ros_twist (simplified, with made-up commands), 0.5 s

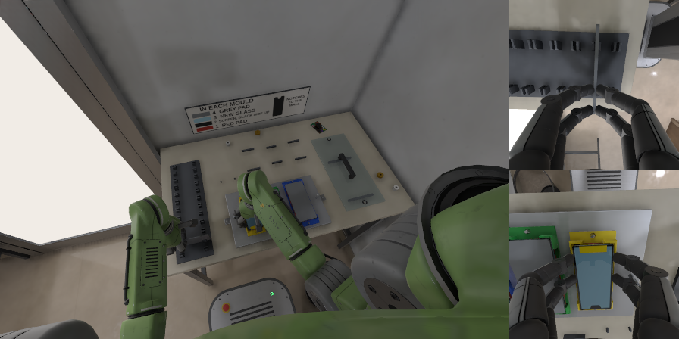R 376 -86 29, -1 1 -100, 1 100 1, 55, tips 18 -36 146, 18 35 146, -18 35 146, -18 -35 146. L 352 179 59, 0 0 -100, -100 0 0, 0, tips 18 9 144, 18 -7 144, -18 -7 144, -18 8 145. Base. Head -15 58. Camera 98 -18 826, 51 -14 -85, -26 -97 0

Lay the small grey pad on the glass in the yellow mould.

right_twist: {linear: {x: 0.000, y: 0.000, z: -0.003}, angular: {x: 0.00, y: 0.00, z: 0.00}}
right_gripper: {position: 0.052}
right_thumb: {thumb_x: 0.000, thumb_y: -0.004, thumb_z: -0.001}
right_index: {index_x: 0.000, index_y: 0.008, index_z: 0.001}
right_middle: {middle_x: 0.000, middle_y: 0.008, middle_z: 0.002}
right_ring: {ring_x: 0.000, ring_y: -0.009, ring_z: 0.001}
left_twist: {linear: {x: -0.001, y: 0.001, z: -0.005}, angular: {x: 0.00, y: 0.00, z: 0.00}}
left_gripper: {position: 0.000}
left_thumb: {thumb_x: 0.000, thumb_y: -0.031, thumb_z: -0.016}
left_index: {index_x: 0.000, index_y: 0.039, index_z: -0.024}
left_middle: {middle_x: 0.000, middle_y: 0.040, middle_z: -0.025}
left_ring: {ring_x: 0.000, ring_y: -0.042, ring_z: -0.027}
cmd_vel: {linear: {x: 0.000, y: 0.000}, angular: {z: 0.000}}
head: {pan: 0.00, tilt: 0.00}
